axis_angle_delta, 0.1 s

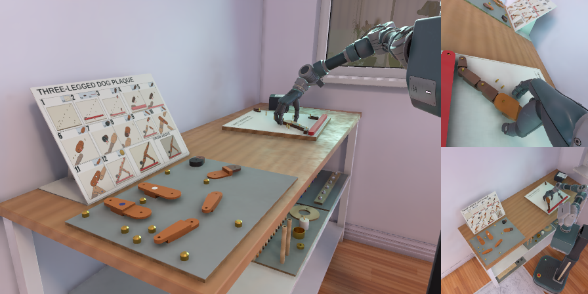R 360 -582 36, 1 0 -100, 86 52 1, 66, tips 15 6 124, 24 87 125, 6 87 126, -10 41 63, -22 40 57. Base. Camera 492 859 368, 11 -95 -31, -99 -11 0

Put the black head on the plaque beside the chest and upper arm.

position: 0.0 0.0 0.1; gripper: 6.6; thumb: 0.0 -0.1 0.0; index: 0.0 0.0 0.0; middle: 0.0 0.0 0.0; ring: 0.0 0.0 0.2; little: 0.0 0.0 0.1
base: 0.0 0.0 0.0
